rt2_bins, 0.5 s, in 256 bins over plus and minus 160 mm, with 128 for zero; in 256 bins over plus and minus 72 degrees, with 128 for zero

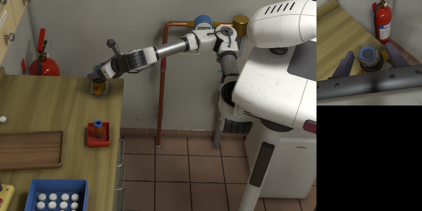R 818 -70 90, 81 -10 -58, -12 -99 1, 72. Base. Camera 95 1059 1142, 28 -68 -68, -91 -41 4

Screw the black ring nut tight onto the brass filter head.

0 127 128 122 127 147 135 89 128 128 128
